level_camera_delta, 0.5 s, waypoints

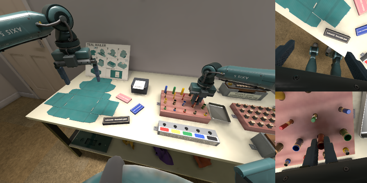R 335 428 418, 0 100 0, 98 0 -21, 14. L -226 233 357, 0 100 0, 98 0 19, 110. Base. Camera 513, 0 64 77, 100 0 0

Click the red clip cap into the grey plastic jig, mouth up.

R449456471499499501487 L500500499500500500500 B500500500
